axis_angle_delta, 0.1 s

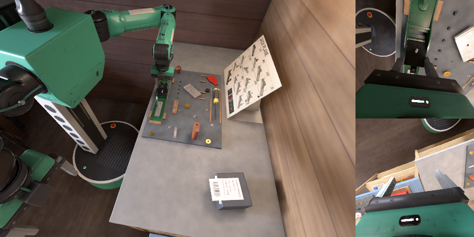R 430 -444 314, 0 0 -100, 0 100 0, 110. L 429 208 73, 0 1 -100, 99 16 0, 52. Base. Camera 694 -435 716, -15 57 -81, 95 31 4

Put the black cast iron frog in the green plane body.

right position: 0.0 0.0 0.0; rotation: 1.00 0.09 0.03 0.1
left position: 0.0 0.0 -0.1; rotation: -0.90 -0.44 0.00 0.4; gripper: 4.2
base: 0.0 0.0 0.0
